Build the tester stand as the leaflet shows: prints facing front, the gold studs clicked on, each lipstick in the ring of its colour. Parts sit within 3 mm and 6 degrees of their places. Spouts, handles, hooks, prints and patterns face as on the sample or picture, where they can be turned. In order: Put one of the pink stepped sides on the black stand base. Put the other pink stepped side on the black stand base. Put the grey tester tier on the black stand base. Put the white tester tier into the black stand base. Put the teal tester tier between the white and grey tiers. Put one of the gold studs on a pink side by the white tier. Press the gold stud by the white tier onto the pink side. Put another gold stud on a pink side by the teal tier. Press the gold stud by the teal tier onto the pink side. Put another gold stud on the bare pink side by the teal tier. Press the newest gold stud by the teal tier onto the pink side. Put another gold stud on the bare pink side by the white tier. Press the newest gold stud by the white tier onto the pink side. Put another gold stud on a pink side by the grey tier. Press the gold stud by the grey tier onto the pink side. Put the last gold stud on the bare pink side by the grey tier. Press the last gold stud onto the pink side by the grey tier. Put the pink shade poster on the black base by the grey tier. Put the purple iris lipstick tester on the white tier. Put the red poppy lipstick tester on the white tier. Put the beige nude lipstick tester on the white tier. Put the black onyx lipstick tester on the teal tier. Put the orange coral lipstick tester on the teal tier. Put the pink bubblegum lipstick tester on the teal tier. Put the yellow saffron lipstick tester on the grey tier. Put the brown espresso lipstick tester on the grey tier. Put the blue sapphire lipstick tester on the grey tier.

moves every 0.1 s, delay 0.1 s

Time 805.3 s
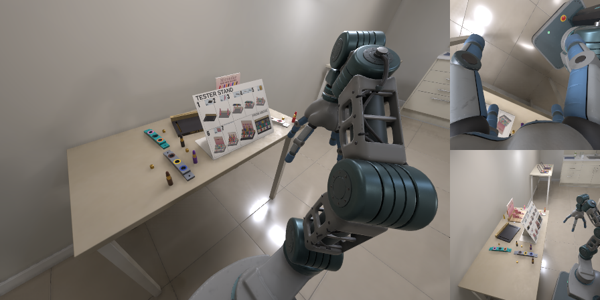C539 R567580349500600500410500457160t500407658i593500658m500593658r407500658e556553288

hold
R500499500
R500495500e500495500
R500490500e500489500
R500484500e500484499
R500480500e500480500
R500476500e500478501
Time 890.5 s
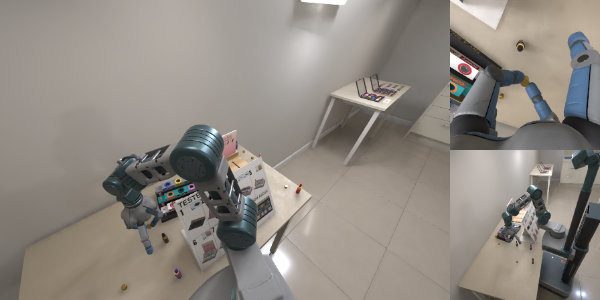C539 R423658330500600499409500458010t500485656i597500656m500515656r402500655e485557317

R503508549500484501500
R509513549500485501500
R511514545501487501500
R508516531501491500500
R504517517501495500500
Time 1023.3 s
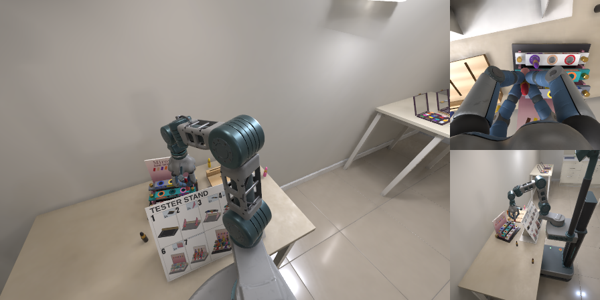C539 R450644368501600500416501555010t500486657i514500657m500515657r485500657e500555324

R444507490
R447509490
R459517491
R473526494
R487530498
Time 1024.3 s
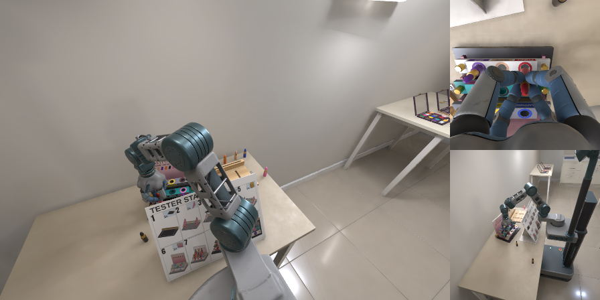C539 R422662363500600500416500555010t500486657i514500657m500515657r485500657e477563329

hold
hold
R501501500
R501503500
R500504500t500510495m499483490r518500489
R500505500m499483490
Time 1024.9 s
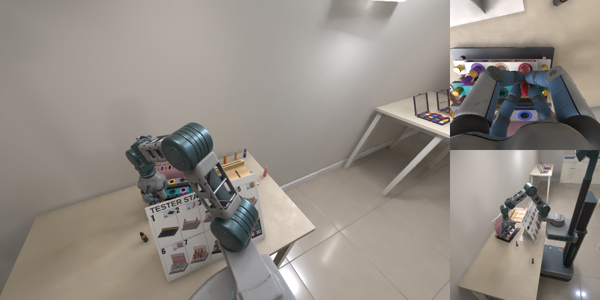C539 R423663363500600500416500555010t500486657i514500657m500515657r485500657e477563329

R500505500m499483491r518500490
R500505500m499483491
R500505500m499483491
R500505500m499483491
R500505500m499483491
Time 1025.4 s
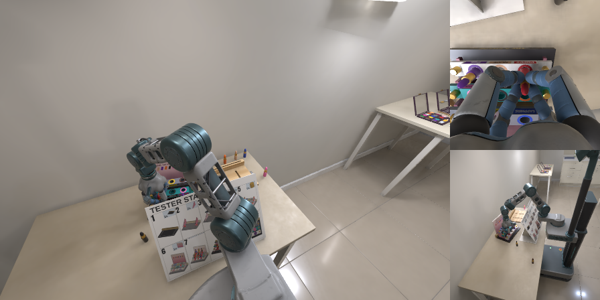C539 R423666363500600500416500555010t500486657i514500657m500515657r485500657e476564330

R500505500m499483491
R500506500m499483491
R500505500m499483491
R500505500m499483491
R500505500m499483490
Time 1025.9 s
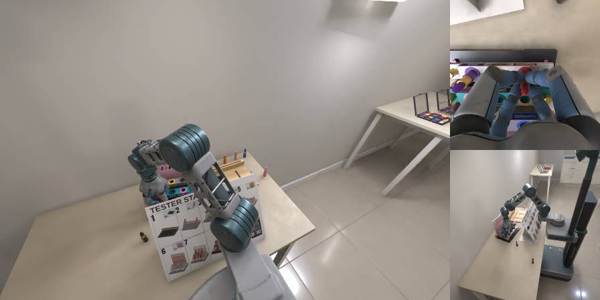C539 R423668363500600500416500555010t500486657i514500657m500515657r485500657e475564331

R501504500m499483490
R500500500m498483491
Rm498483491
R500500500m498483491
Rm498483491
Rm498483491
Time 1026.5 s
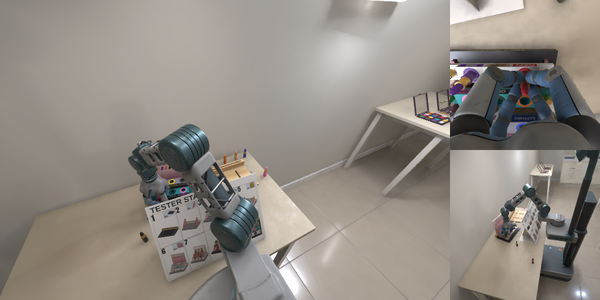C539 R423669363500600500416500555010t500486657i514500657m500515657r485500657e474565331

Rm498483491
Rt500509496i486500492m499485492r516500491
Rt500504498i493500496m499493496r507500496
Rt500499500i501500500m500501500r499500500
R500499500t500497500i503500500m500503500r497500500
R500498500t500496500i504500500m500503500r497500500
R500489500
R501477500
R509471505501496500500t500498500m500501500r499500500
R520471511501492500500i501500500m500501500r498500500
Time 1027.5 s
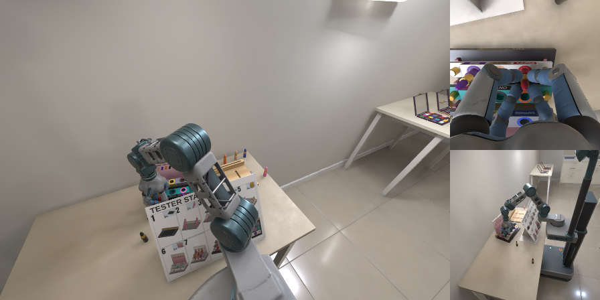C539 R423663363500600500416500554018t500481657i519500657m500519657r481500657e478562329

R533477519501488500500
R543485525502484500500i501500501
R548491528502482500500
R548492528502482499500
R548491528503482499500m500501500
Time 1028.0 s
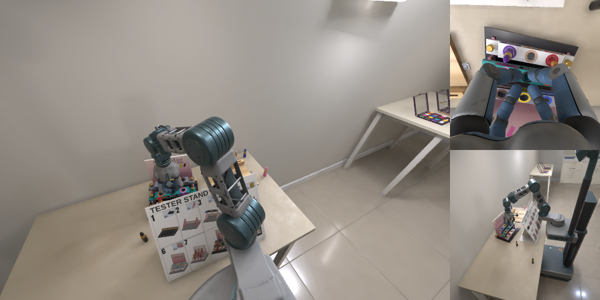C539 R443654374499600504405498531021t500480657i520500658m500520657r480500657e495558330

R548491527503482499500t500500501
R549491528503482499500
R549491528502482499500
R548492529502482499500
R547493530503482498500
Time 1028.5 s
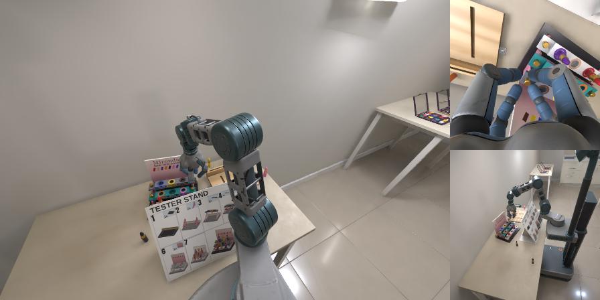C539 R468649389498600508400498498022t500480658i520500658m500521657r480500657e511556331

R544496534503482498500
R540501538503482498500
R536506543503482498500
R531509546504481498500
R529510547504482498500
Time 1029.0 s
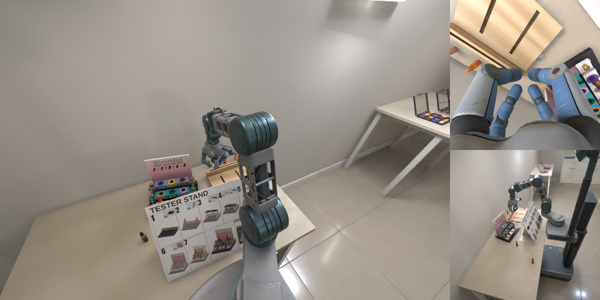C539 R489649409498599512406502466022t500480658i520500658m500521657r480500657e518559341

R528511547503482498500
R528511548503482498500
R528511548504482498500
R527511548504482498500
R527511548504482498500
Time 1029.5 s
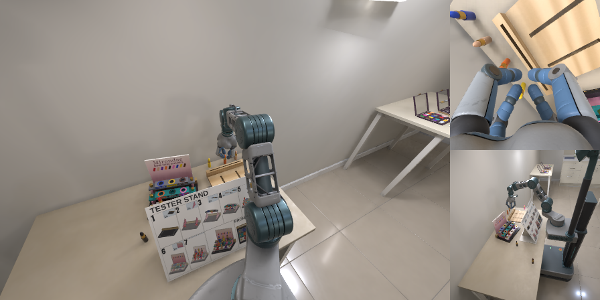C539 R504655433497599516422507438022t500480658i520500658m500521657r479500657e522570358

R527512548504483497500
R527511547504483497500
R520513537504486498500
R512516524503491499500
R504515511
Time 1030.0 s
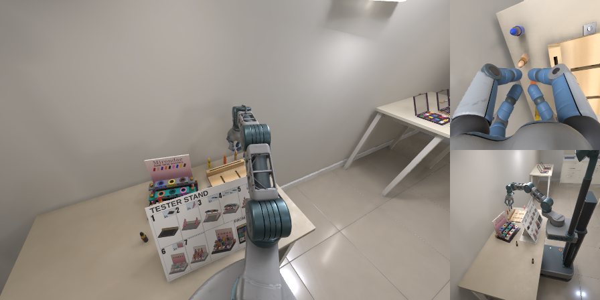C539 R517661455496598519443514419022t500480658i520500658m500521657r479500657e526588372

R500512504501498500500
R500507501
hold
hold
hold
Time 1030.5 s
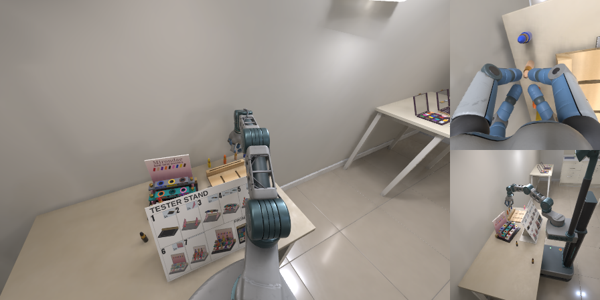C539 R518665457495598520445515418022t500480658i520500658m500521657r479500657e527590373

hold
R500496500504501500500
R500492500507501501500
R500489500510500502500
R500491500511500502500
R500499500509500502500
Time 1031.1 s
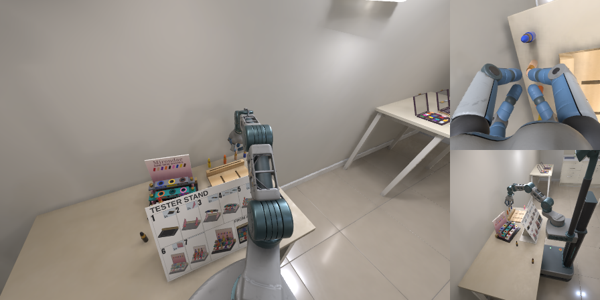C539 R518662458494595531444522420022t500480658i520500658m500521657r479500657e529581367

R500507499507500502500
R499511499
R500509499
R499505500
hold
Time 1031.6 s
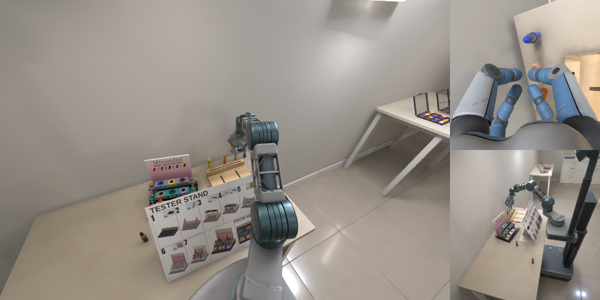C539 R518665458492592539444528422022t500480658i520500658m500521657r479500657e530579365

hold
hold
R500509500
R501518500
R501524500
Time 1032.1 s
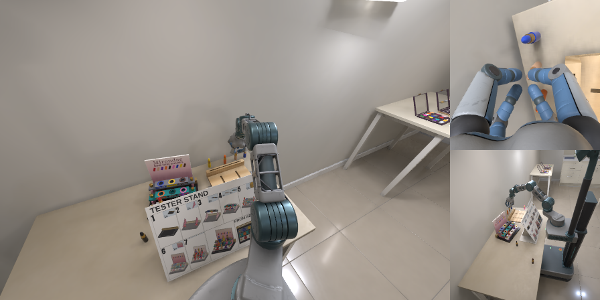C539 R518669458492592538444528422022t500480658i520500658m500521657r479500657e530581367

R500522500
R500517500
R500512500
R500506500
hold
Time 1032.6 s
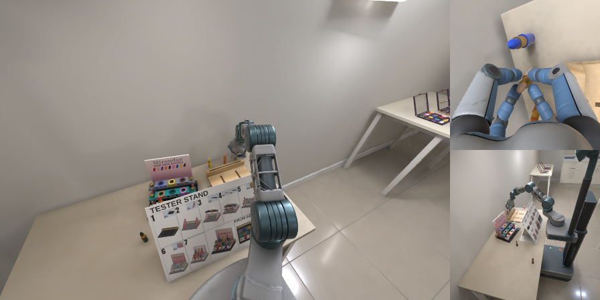C539 R518677458492592538444528422022t500480658i520500658m500521657r479500657e530584369

hold
Rt500506500i494500500m500495501r504500501
Rm500491501
Rt500506499m500496500r504500500
Rt500502499i498500499r501500499
Rt500505497i494500497m500494496r506500497
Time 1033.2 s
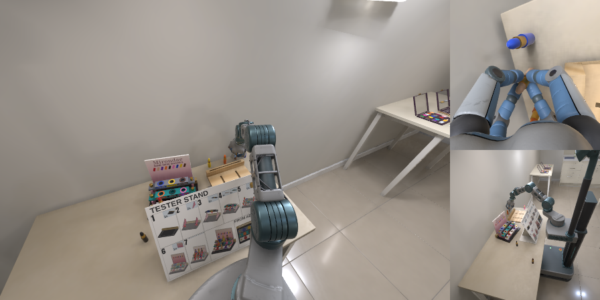C539 R518677458492592538444528422015t500484658i516500658m500518659r482500658e530584369

Rt500507496i489500494m500489494r510500495
Rt500509496i487500493m500486493r513500494
Ri489500494
Rm500488494
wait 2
R500487500
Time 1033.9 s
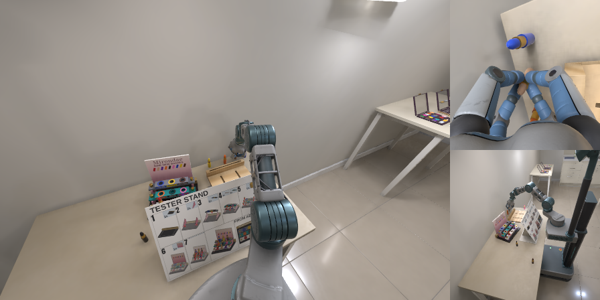C539 R518677458492592538444528422011t500486657i514500657m500516657r484500657e530584369

R499473499
R496461491499500500500e502481484
R490459480e500475478
R484466466498500499500
R479476456
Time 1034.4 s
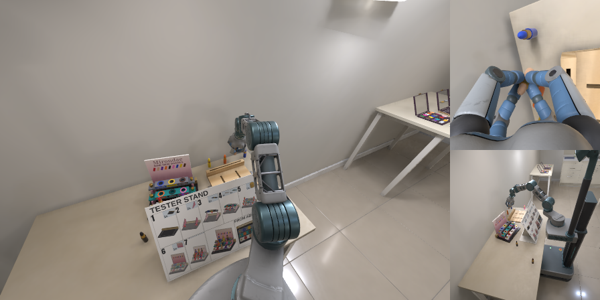C539 R516663454492592538444527422011t500486657i514500657m500516657r484500657e530576363

R476482451498500499500
R477483450498500500500
R476484449498499500500
R476484450498500500500
R476484450497500499500
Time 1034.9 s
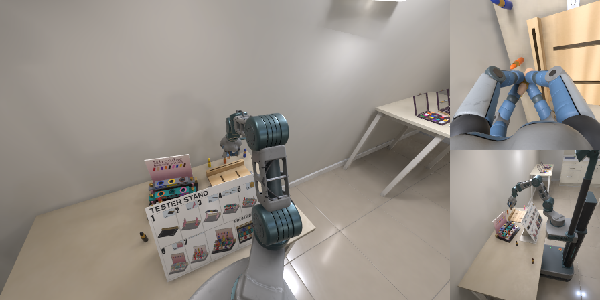C539 R503652427493593536444526421011t500486657i514500657m500516657r484500657e527559339

R476484450497500499500
R472486451
R469488453498500500500
R463493456497500499500
R459496459
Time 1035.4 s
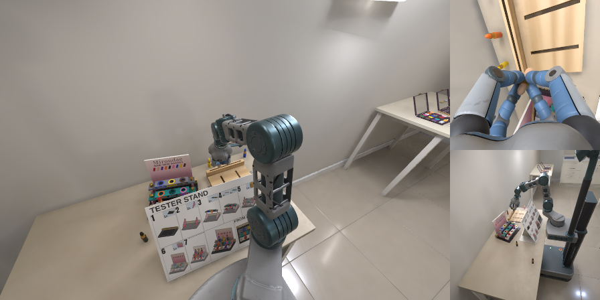C539 R489644402493594534444524421011t500486657i514500657m500516657r484500657e526553323

R455500463498499499500
R453502466498499500500
R452504469497500500500
R452505470
R451505469498500500500
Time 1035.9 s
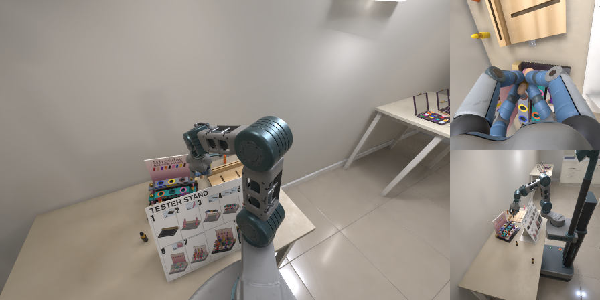C539 R465645384494595530445522420011t500486657i514500657m500516657r484500657e516553320

R452505469
R452505469498499500500
R454507470
R463515477
R475524484499500500500t500508496i491500495m499488494r512500494
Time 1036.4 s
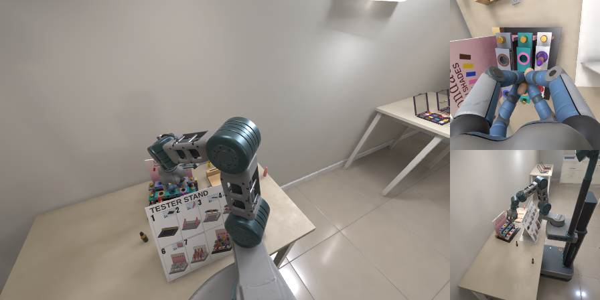C539 R443648369494596528445520419011t500486657i514500657m500516657r484500657e503554319

R488529492498500500500m499488494e481507508
R496528498m499488494e487507509
R501521501m499488494
R501513500m499488494
R500506499m498488494
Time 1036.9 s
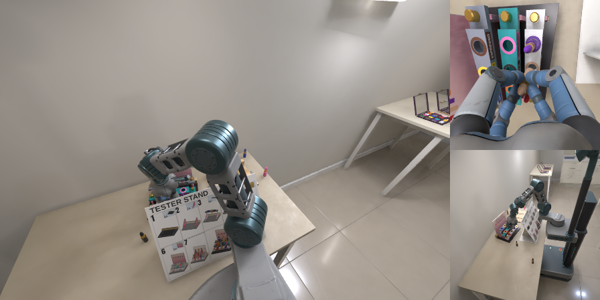C539 R436661365495596526445519419011t500486657i514500657m500516657r484500657e492557322

Rm498488494
Rm498488494
Rm498488494
Rm498488494
R501501501i491500496m498488494
R501503501499500500500m498488494
R501504501m498488494
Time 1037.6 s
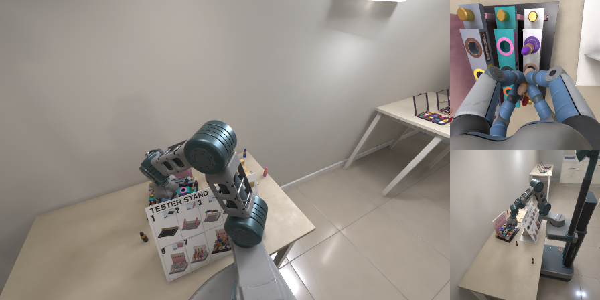C539 R436663365494596526445518418011t500486657i514500657m500516657r484500657e492558323

R500505501499500501500m498488494
R500505501m498488494
R500506501m498488494
R500506500m498488494
R500506500m498488494
